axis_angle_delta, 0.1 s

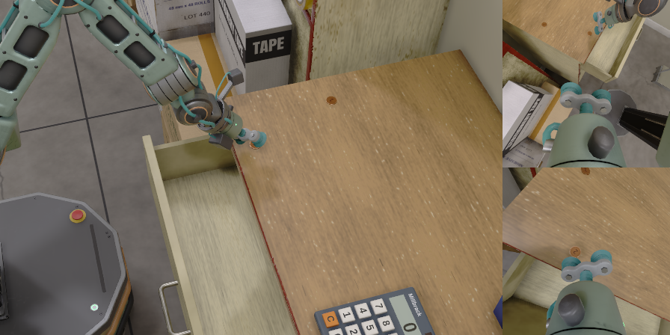R 579 -243 47, 62 2 -79, 58 -69 44, 40. L 493 47 217, 20 -55 -81, -96 -28 -5, 40. Camera 298 -1190 1254, 17 58 -80, 96 -28 1

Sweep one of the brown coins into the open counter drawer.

right position: 2.3 0.2 -0.5
left position: 0.1 0.0 0.0
